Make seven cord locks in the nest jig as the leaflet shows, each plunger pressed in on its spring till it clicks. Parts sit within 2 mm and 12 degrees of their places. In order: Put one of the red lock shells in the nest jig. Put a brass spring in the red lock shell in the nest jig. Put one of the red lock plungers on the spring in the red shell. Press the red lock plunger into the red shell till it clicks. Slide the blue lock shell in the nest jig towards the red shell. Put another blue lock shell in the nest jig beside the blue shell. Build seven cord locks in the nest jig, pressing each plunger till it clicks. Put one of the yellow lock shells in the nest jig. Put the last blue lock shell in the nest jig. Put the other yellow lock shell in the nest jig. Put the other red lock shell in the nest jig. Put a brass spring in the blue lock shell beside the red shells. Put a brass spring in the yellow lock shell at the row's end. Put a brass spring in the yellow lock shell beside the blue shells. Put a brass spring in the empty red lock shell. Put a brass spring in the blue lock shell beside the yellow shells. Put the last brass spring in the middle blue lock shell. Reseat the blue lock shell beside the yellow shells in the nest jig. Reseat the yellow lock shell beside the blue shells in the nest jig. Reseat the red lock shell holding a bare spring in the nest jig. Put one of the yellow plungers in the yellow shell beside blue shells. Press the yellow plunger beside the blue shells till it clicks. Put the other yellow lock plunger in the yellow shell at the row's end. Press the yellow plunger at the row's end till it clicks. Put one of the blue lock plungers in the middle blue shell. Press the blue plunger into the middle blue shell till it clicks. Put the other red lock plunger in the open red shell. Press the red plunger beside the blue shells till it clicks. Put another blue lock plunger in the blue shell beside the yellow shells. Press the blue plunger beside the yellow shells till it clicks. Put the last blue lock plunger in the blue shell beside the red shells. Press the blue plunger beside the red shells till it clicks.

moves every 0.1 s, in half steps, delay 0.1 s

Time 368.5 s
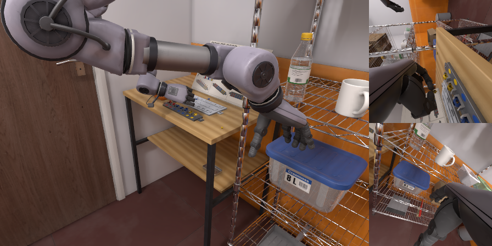C527 R551576369500600500591500541096t515488623i526605624m505606625r484606622l460602603e454505339 L507602502566551555431513571000t516464608i521448611m505456568r488459561l473461555e412514485

hold
L502510498
L502518498
L502522498
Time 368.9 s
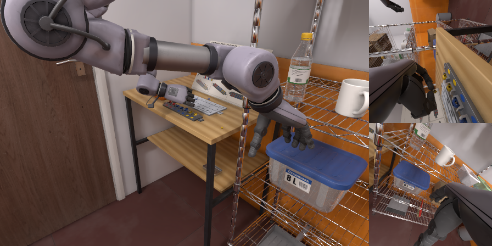C527 R550576370500600500591500541096t515488623i526605624m505606625r484606622l460602603e454505339 L507603502566551555431513571000t516464608i521448611m505456568r488459561l473461555e412514484

L500522500
L500520500
L500516500
L498510500
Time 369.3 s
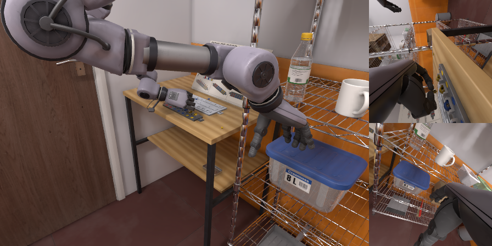C527 R551576369500600500591500541096t515488623i526605624m505606625r484606622l460602603e454505339 L507608502566551555431513571000t516464608i521448611m505457568r488459561l473461555e415517483

L498506500
L500504500
hold
hold
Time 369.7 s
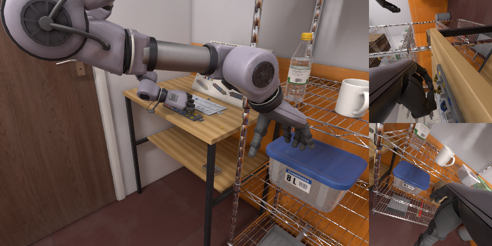C527 R551576369500600500591500541096t515488623i526605624m505606625r484606622l460602603e454505339 L507609502566551555431513571000t516464608i521448611m505457568r488459561l473461555e416518482

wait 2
L500502500
L500504500
L500506500t501497499i500504497
hold
L500504500t500498499i500503498
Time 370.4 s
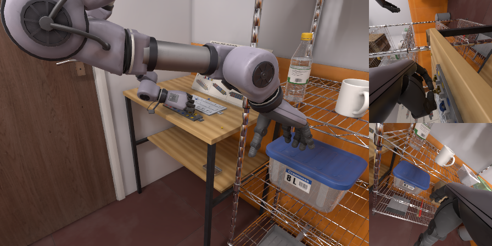C527 R551576369500600500591500541096t515488623i526605624m505606625r484606622l460602603e454505339 L507610502566551555431513571000t516464608i521448611m505456568r488459561l473461555e416518482

Lt500499500i500501500
Lt500500499i500499501
Lt500501500
Li500498500
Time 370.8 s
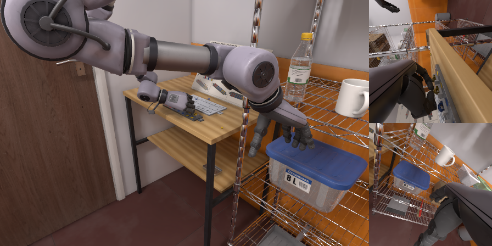C527 R551576369500600500591500541096t515488623i526605624m505606625r484606622l460602603e454505339 L507610502566551555431513571000t516464609i521448611m505457568r488459561l473461555e417519482

Lt500503500i500495499m500500502r500500501l500500501
Lt500504500i501493499m500500504r500501503l500501503
Lt500503500m500500504r500501504
Lt500501500i500497500m500500504l500501503
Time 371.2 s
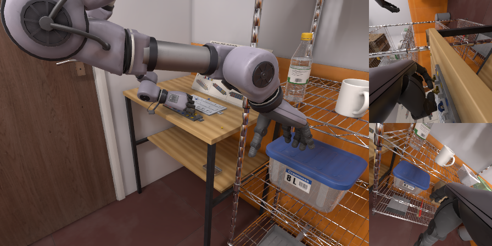C527 R551576369500600500591500541096t515488623i526605624m505606625r484606622l460602603e454505339 L507610502566551555431513571002t516467608i522443610m505457570r489459562l473461556e417519482

Lt500499500r500500502
Lt500498500
Lr500500501l500500501
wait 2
L500488500502502500500
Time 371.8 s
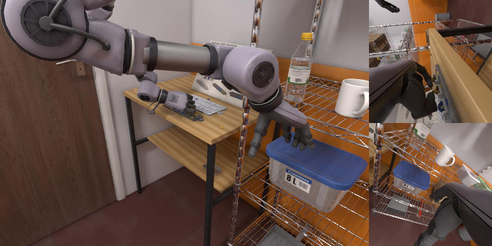C527 R551576369500600500591500541096t515488623i526605624m505606625r484606622l460602603e454505339 L507610502566551555431513571003t516466608i522440610m505457574r489460566l473462559e417519482

L500476498506504501500
L497476495518512503500
L497482493530520504500
L496488491542528506500
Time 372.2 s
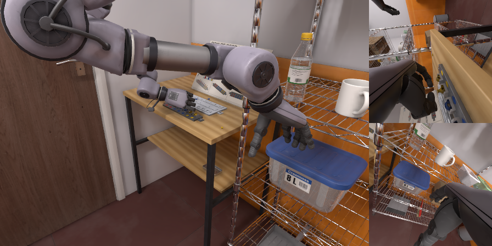C527 R550576370500600500591500541096t515488623i526605624m505606625r484606622l460602603e454505339 L507607502568549555434508574003t516466608i522440610m505457574r489460566l473462559e414516483

L496490489550534507500
L496492489551536508500
L496494491554536506500
L495496493552536504500
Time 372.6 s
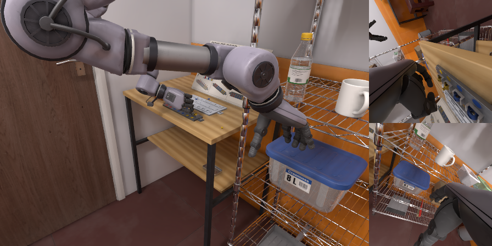C527 R551576369500600500591500541096t515488623i526605624m505606625r484606622l460602603e454505339 L507604499578534552452479585003t516466608i522440610m505457574r489460566l473462559e412514483

L495498493552536504500
L495498493552536506500
L497498493550536505500
L497498495552538504500
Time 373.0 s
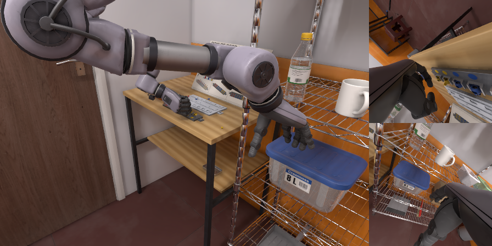C527 R551576370500600500591500541096t515488623i526605624m505606625r484606622l460602603e454505339 L506602497590518540476445580003t516466608i522440610m505457574r489460566l473462559e410513480

L498500498553538502500
L496500497551538501500
L499498496550536503500
L498498498550538503500
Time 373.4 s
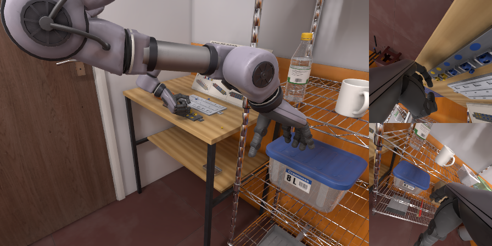C527 R551576369500600500591500541096t515488623i526605624m505606625r484606622l460602603e454505339 L506602496599508515499416555003t516466608i522440610m505457574r489460566l473462559e410513477

L498498498551538501500
L498498500549538501500
L496498499551540501500
L498498500550540503500
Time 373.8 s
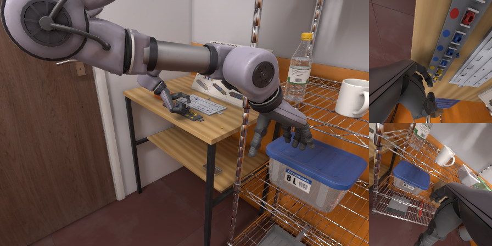C527 R551576370500600500591500541096t515488623i526605624m505606625r484606622l460602603e454505339 L506601494599508493509404525003t516466608i522440610m505457574r489460566l473462559e410513475

L500498502550540503500
L500498502548540503500
L500498502548540503500
L500496502548540503500
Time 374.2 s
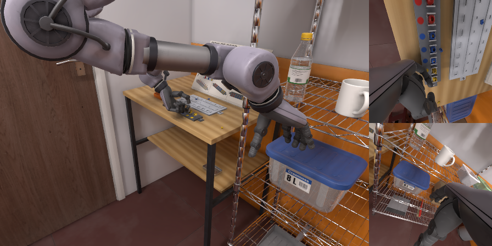C527 R551576369500600500591500541096t515488623i526605624m505606625r484606622l460602603e454505339 L505601494593517468513402485003t516466608i522440610m505457574r489460566l473462559e410514472

L502496502548542503500
L502498502548542505500
L501498504548542505500
L501498504548542505500
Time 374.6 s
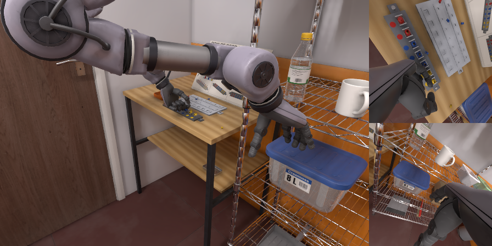C527 R551576370500600500591500541096t515488623i526605624m505606625r484606622l460602603e454505339 L504601494580534450505413450003t516466608i522440610m505457574r489460566l473462559e411515469

L501498504546542507500
L501498504546542507500
L501498504548542507500
L501498504547542509500
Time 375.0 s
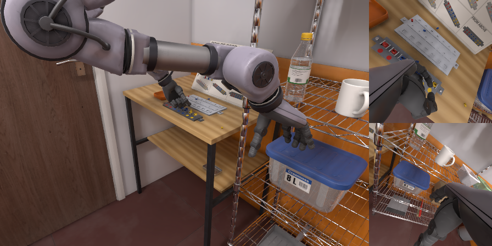C527 R551576369500600500591500541096t515488623i526605624m505606625r484606622l460602603e454505339 L504602494560555443488435425003t516466608i522440610m505457574r489460566l473462559e412516465

L501498506547542511500
L503500507545540510500
L503502507544540512500
L503504507546542513500
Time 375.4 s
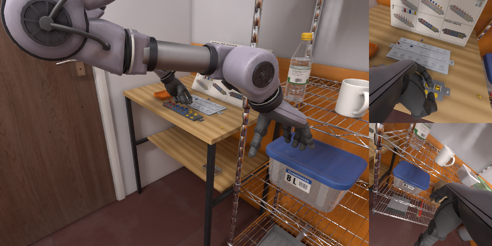C527 R551576370500600500591500541096t515488623i526605624m505606625r484606622l460602603e454505339 L503602496539577450466461414003t516466608i522440610m505457574r489460566l473462559e415518459

L502504509546542515500
L500506508546542515500
L503508507544540516500
L503510507542536516500
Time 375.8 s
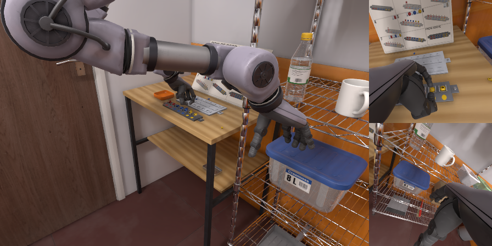C527 R551576369500600500591500541096t515488623i526605624m505606625r484606622l460602603e454505339 L503604498517594470443485419003t516466608i522440610m505457574r489460566l473462559e419520452

L505512507538532515500
L501516504530526514500
L501516504521520510500
L502512502511510504500
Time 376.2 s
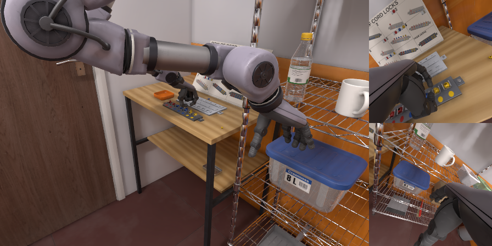C527 R551576369500600500591500541096t515488623i526605624m505606625r484606622l460602603e454505339 L503606501502600495426498433003t516466608i522440610m505457574r489460566l473462559e424522447

L500508502
hold
L500502500500500500500
L500500500
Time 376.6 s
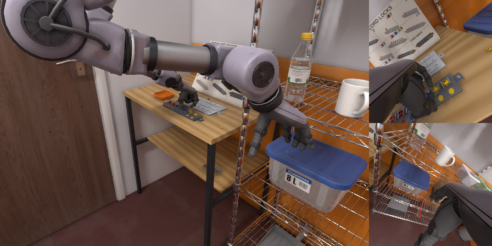C527 R551576369500600500591500541096t515488623i526605624m505606625r484606622l460602603e454505339 L503608501500600500423500436003t516466608i522440610m505457574r489460566l473462559e425522446

hold
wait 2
L500508500
L500516500
L500514500
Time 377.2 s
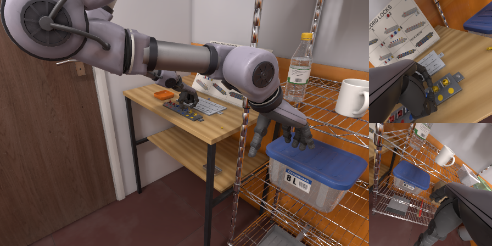C527 R551576369500600500591500541096t515488623i526605624m505606625r484606622l460602603e454505339 L503609501500600500423500436003t516466608i522440610m505457574r489460566l473462559e425522446

L500508500
L498506500
L498508500
L498510500
